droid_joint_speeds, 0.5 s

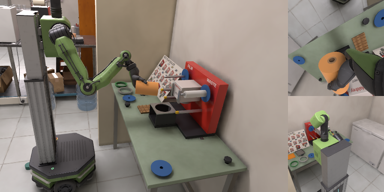R joints 22 30 114 -107 -115, 518 -436 266, 47 -85 -23, 9 30 -95, 74, tips 15 5 125, 21 95 126, 4 93 126, -12 90 122. Torso joints 701. Base. Camera 134 -1504 775, 30 84 -44, 95 -30 8

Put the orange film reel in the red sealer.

[0.00, 0.00, 0.00, 0.00, 0.00, 0.38, 0.000, 0.000, 0.000, 0.000, 0.000, 0.000, 0.000, 0.000, 0.000, 0.000, 0.000, 0.000, 0.000, 0.000, 0.000, 0.401]
